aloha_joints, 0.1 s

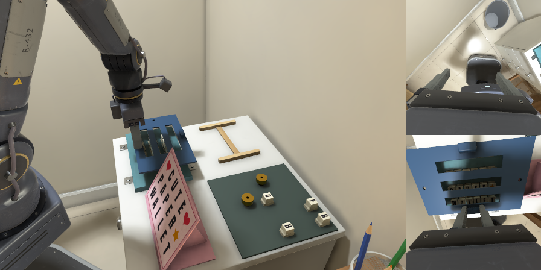R joints 3 19 0 124 -32 41 -113, 359 -242 789, 0 0 -100, -71 -70 1, 29. L joints -28 7 -9 107 -19 73 26, 368 168 958, 0 0 -100, 0 -100 0, 110. Torso joints 398. Base. Camera -94 -667 1226, 72 37 -58, 46 -89 -1
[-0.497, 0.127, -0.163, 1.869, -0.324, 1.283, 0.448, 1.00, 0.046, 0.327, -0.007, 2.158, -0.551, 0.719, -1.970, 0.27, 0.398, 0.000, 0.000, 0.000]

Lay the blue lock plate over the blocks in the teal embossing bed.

[-0.497, 0.127, -0.164, 1.869, -0.324, 1.282, 0.448, 1.00, 0.022, 0.340, -0.010, 2.200, -0.575, 0.681, -1.914, 0.14, 0.398, 0.000, 0.000, 0.000]
